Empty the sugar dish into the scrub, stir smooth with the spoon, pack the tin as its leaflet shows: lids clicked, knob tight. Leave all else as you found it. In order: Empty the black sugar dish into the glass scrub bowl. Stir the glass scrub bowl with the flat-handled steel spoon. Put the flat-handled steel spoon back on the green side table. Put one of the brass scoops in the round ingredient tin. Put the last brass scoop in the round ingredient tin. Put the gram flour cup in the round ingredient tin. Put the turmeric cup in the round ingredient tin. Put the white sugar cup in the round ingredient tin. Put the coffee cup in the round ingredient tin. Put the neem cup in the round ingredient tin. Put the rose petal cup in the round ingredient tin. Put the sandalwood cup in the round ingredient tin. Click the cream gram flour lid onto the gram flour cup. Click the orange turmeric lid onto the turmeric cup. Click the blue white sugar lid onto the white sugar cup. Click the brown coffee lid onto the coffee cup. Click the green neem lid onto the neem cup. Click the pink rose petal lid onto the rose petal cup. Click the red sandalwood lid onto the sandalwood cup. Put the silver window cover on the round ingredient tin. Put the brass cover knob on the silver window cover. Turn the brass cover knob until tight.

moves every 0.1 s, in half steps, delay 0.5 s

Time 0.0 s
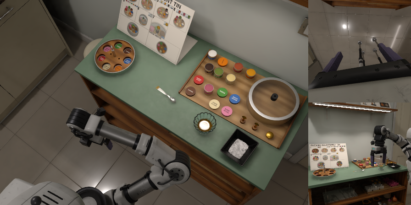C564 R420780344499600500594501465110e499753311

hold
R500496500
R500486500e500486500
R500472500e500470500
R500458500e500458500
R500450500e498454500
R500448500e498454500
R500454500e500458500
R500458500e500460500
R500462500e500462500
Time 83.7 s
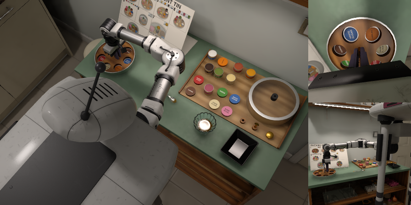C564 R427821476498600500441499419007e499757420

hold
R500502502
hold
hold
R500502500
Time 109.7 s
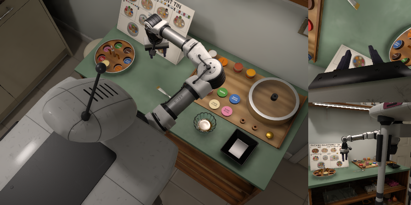C564 R484804463500600500400500491053e532734390

R612500483500488500500
R612500481500488500500
R611502479500486500500
R609502478498488498500
R609500476498488498500
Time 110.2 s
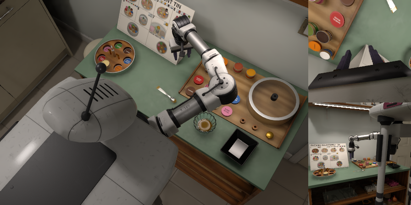C564 R513804459500600500402500480053e542736375

R609500474500488500500
R611502475500488500500
R611504475500488500500
R609506476500488500500
R609510474500488500500
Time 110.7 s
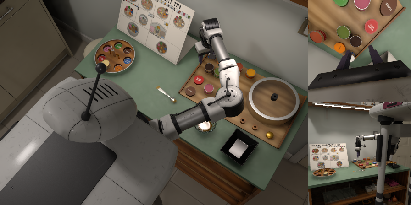C564 R542804453500600500405500469053e546739364

R607516474500488498500
R601524475500488498500
R580534482500490498500
R552538488500494500500
R525526494
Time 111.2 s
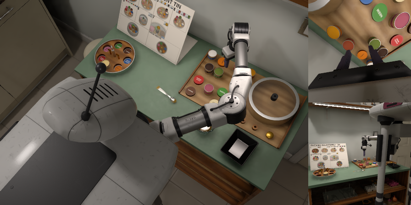C564 R571805446499600500409500458053e548742359

R508510499
R500502500500500498500
R500500500
R500502500
R500512502
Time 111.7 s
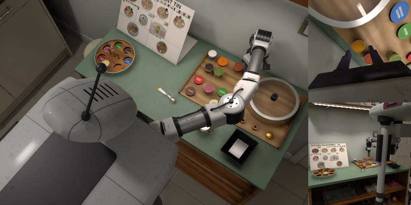C564 R592813441499600500413500451053e549748361

R498526502
R500534500
R500532498
R500520500
hold
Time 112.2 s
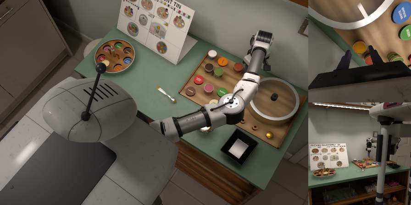C564 R592813441500600500413500451053e549749361

hold
R500498500500500500478
hold
hold
hold
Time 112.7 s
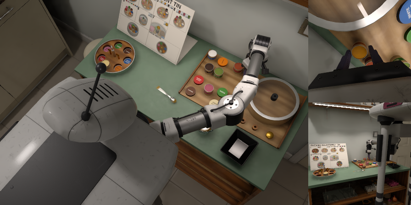C564 R592820441500600500413500451053e549753362

hold
hold
R500494500
R496464499
R488430502
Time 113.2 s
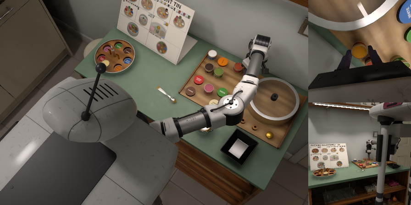C564 R592820441500600500413500451044e549753362

R461416504
R432422508
R407446510
R393472512
R384490515
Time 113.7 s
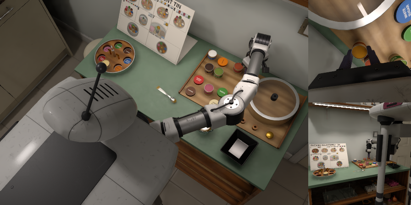C564 R591815441500600500413500451043e549751362

R384496515500500500500
R382500514
R382500514
R384500515
R384500515
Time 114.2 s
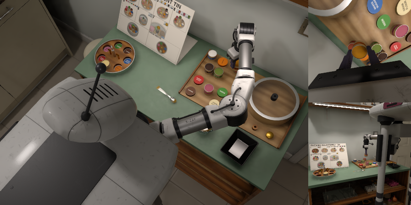C564 R570801443501600500413501451043e549740356

R384500515
R385498513
R385498513
R384500515
R384500515
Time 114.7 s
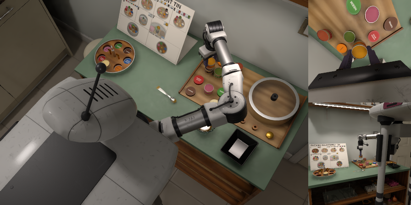C564 R540801447501600500413501451043e548736357

R384500515
R387500513
R387500513
R386500515
R384500515
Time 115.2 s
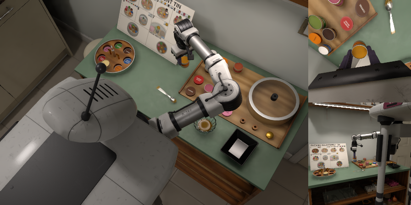C564 R509801452501600500413501451043e544733367

R384500515e453504570
R384498515
R386500515
R387500513
R387504513
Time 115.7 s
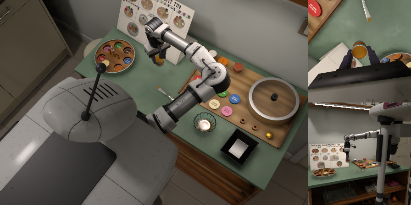C564 R479801456501600500413500451043e536732384

R387510513
R397530514
R411550511
R442564507
R473562502
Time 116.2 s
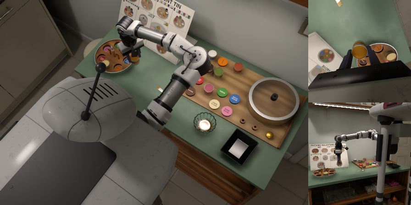C564 R449801459501600499413500451043e520732402

R494538501
R500512500
hold
hold
R500502502
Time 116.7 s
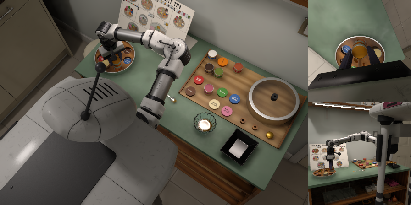C564 R427812462501600499413500451043e503737416

R500506502
R500512502
R500518500
R500518500
R500516500500498500510
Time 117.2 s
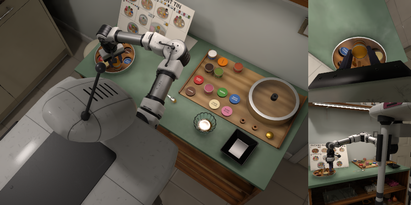C564 R426815462500600500413500451043e502740417

R500510500502500500507
hold
R500500500500500500500
R500494500
R502466500
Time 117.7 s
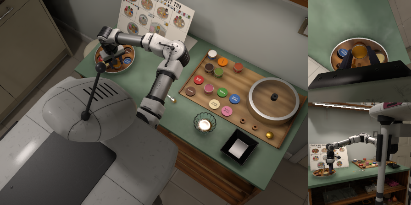C564 R426819463500600499413500451043e502742418

R506432499
R522408491
R541406484500498500503
R565424474
R584446466498496500500
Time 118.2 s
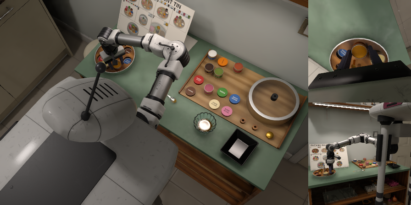C564 R426819463500600500413500451050e502742418

R595470460
R601488459500496500500
R605498461500496500500
R606500468498496500500
R607500474498496500500
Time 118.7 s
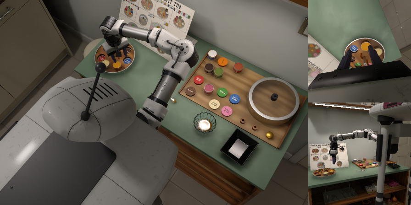C564 R437798458500600500414500449053e510731410

R610500480500496500500
R611500489500496498500
R610500497498496498500e538514437
R610500507498494500500e533520444
R611500515
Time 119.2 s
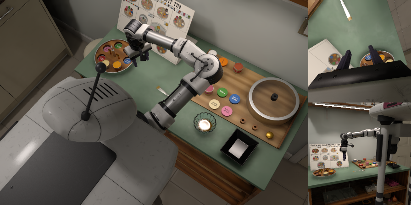C564 R464795449500600500416500446053e530728391

R610500523500496500500
R607502529500496498500
R604502536500496498500
R603502544500496498500
R599502552500496500500
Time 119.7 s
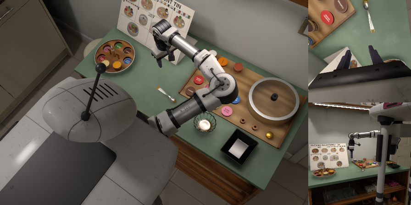C564 R493795447500600500418500442053e541731373

R596502557500496500500
R594510559500496498500
R590520560500496498500
R579542555500496498500
R566562546
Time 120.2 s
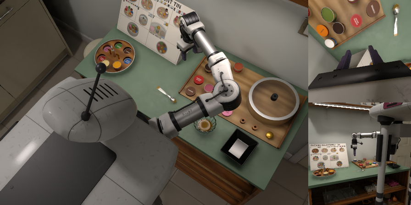C564 R521795456500600500420500440053e544735368

R542574531502498498500
R520570517
R505544507
hold
hold
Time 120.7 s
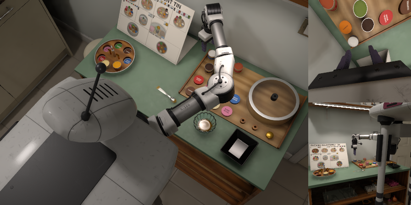C564 R544801470500600499423499437053e541741379

R500500500
R500502500
R498510498
R497520493
R497532493498500502500
